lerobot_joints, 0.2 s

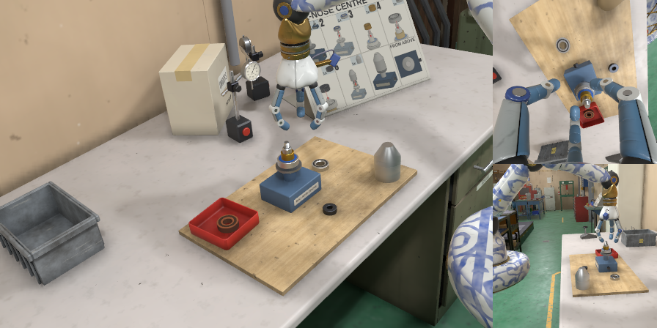R joints 38 39 31 79 -20 68 -112, 569 -173 180, 1 0 -100, -29 96 0, 53, tips 0 -34 146, 30 18 147, -30 17 146. Torso joints 476. Base. Camera 190 803 736, 40 -75 -53, -91 -40 -12
{"j1.pos": 38.5, "j2.pos": 38.7, "j3.pos": 31.1, "j4.pos": 78.6, "j5.pos": -20.2, "j6.pos": 67.6, "j7.pos": -112.2, "grip.pos": 37, "thumb_x.pos": 0.0, "thumb_y.pos": -34.3, "thumb_z.pos": 146.5, "index_x.pos": 29.8, "index_y.pos": 17.6, "index_z.pos": 147.0, "middle_x.pos": -29.7, "middle_y.pos": 17.2, "middle_z.pos": 146.4, "t1.pos": 475.6, "forward.pos": 0.0, "left.pos": 0.0, "turn_left.pos": 0.0}

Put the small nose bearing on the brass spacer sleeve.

{"j1.pos": 40.1, "j2.pos": 40.9, "j3.pos": 27.0, "j4.pos": 79.4, "j5.pos": -19.2, "j6.pos": 63.6, "j7.pos": -104.1, "grip.pos": 38, "thumb_x.pos": 0.0, "thumb_y.pos": -34.5, "thumb_z.pos": 146.5, "index_x.pos": 30.1, "index_y.pos": 17.8, "index_z.pos": 147.0, "middle_x.pos": -29.8, "middle_y.pos": 17.4, "middle_z.pos": 146.4, "t1.pos": 475.6, "forward.pos": -0.1, "left.pos": 0.0, "turn_left.pos": 0.0}
